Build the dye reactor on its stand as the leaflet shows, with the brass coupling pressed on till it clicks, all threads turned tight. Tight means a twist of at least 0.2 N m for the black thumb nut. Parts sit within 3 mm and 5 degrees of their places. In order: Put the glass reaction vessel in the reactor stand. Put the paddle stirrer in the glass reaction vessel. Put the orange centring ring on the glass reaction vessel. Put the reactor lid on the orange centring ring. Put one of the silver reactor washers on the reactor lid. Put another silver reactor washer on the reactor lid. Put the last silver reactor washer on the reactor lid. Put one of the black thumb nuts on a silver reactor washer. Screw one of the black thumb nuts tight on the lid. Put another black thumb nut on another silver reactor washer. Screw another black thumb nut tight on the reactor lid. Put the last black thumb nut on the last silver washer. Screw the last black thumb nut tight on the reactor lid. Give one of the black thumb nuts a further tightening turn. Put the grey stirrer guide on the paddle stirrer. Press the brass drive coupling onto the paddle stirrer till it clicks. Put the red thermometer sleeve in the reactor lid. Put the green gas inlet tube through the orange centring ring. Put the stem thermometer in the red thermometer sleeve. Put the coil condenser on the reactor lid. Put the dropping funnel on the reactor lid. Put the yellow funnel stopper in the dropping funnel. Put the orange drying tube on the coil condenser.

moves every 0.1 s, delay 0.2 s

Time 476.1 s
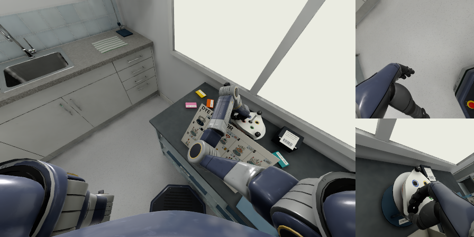C556 R583650354501600500600499499017t513531624i524562625m506564625r490543556l478542551e520614285 L379746236542581460571443459096t515512623i521394624m504394625r487393622l472396602e427633245

R501499499500500501500t501504499i500498499m500498499
R501499498500495501500t499499500i500501500m500501500
R500500498500476501500t500498500i500502500m500502500
R500500498500456501500t500497500i500503500m500503500
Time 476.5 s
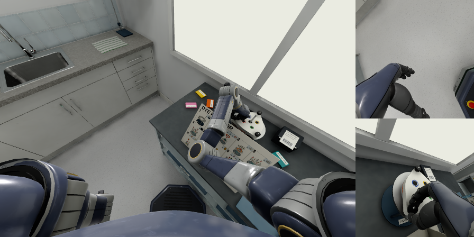C556 R583650354500600500600500502019t513529624i525563625m506564626r490543556l478542551e520614284 L379746236542581460571443459096t515512623i521394624m504394625r487393622l472396602e427633245

R501499498501447500500i500502500m500503500
R501499499501445500500
R501500500500445500500e520513489
R501500500500446500500
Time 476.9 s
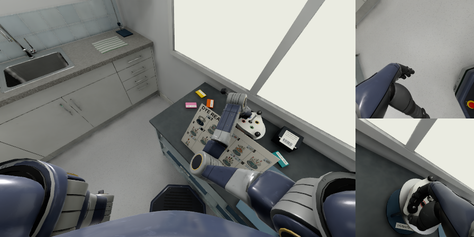C555 R583650354500600500579500561025t512527624i525567625m506567626r490543556l478542551e525624273 L379746237542581460571443459096t515512623i521394624m504394625r487393622l472396602e427633245

R501500499501446501500r500499501l500500501
R501500499501445501500t501499500i500501500r500498504l501498503
R501500499501445501500t502499500i499501500l501497504e529488531
R502499499500449501500r500498506l500499504
